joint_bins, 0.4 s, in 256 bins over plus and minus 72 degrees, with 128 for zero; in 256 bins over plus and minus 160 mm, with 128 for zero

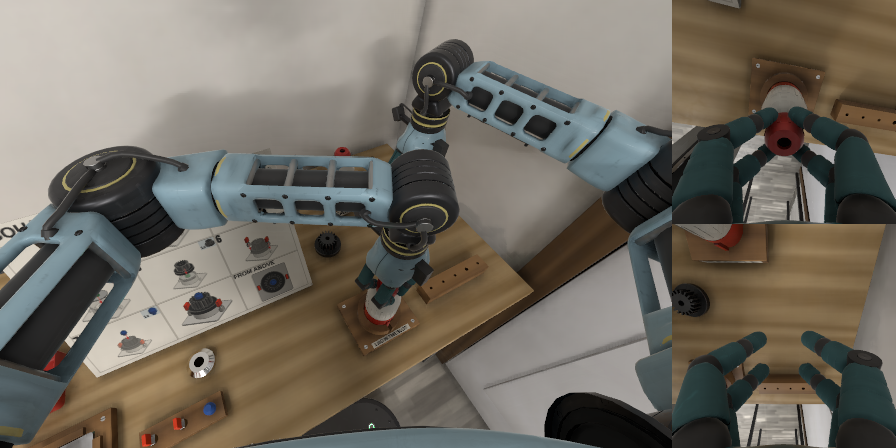R joints 85 41 -80 86 -94 96 -68, 533 -207 922, 0 0 -100, 38 -93 0, 31, tips 18 -24 131, 19 24 131, -19 23 131, -19 -23 131. L joints 86 -4 -88 97 -93 93 42, 315 -114 903, 0 0 -100, 52 -86 -1, 9, tips 20 12 129, 19 -13 130, -19 -12 129, -19 13 129. Torso joints 640. Base. Head -6 53. Camera 128 -9 1332, 60 -6 -80, -10 -99 0

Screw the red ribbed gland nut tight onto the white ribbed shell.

128 128 128 128 128 128 128 72 128 128 128 128 128 128 128 128 128 128 128 128 130 127 127 127 130 127 46 0 128 128 128 128 128 128 128 128 128 128 128 128 128 128 128 128 128 128
